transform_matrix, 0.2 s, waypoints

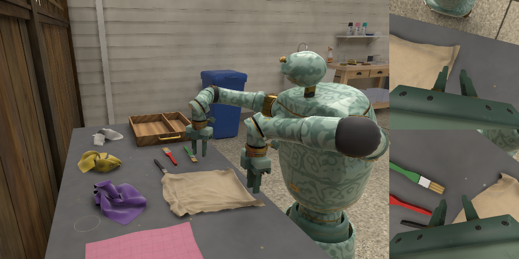R 505 -223 63, -1 2 -100, -66 75 2, 36. L 444 129 81, 0 0 -100, 2 100 0, 27. Base. Camera 886 816 563, -31 -89 -33, -94 33 0
right matrix: -0.753 -0.658 -0.006 0.505 -0.658 0.753 0.018 -0.223 -0.007 0.017 -1.000 0.063; gripper: 0.036
left matrix: -1.000 0.016 0.000 0.444 0.016 1.000 -0.001 0.129 0.000 -0.001 -1.000 0.081; gripper: 0.027
base: 0.000 0.000 0.000

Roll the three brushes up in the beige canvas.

right matrix: -0.387 -0.922 -0.004 0.560 -0.922 0.387 0.005 -0.300 -0.003 0.006 -1.000 0.065; gripper: 0.042
left matrix: -1.000 0.009 0.008 0.464 0.009 1.000 -0.002 0.140 -0.008 -0.002 -1.000 0.093
